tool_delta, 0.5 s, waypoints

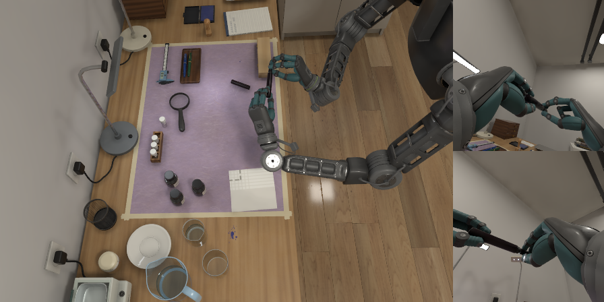R 89 989 837, -98 0 18, 3 -98 21, 8, tips 15 33 124, 23 54 126, 6 58 124, -10 43 56. L 67 993 735, 21 3 98, 55 83 -14, 11, tips 15 -32 124, 24 -61 125, 6 -55 125, -10 -41 61. Base. Camera 1243, -6 88 47, 100 7 0

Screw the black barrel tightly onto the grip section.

R500500500500500500492t504514496i498490496m500497499r500500500 L501499500500500599497t500499500i500501500m500501500r500500501 B500500500
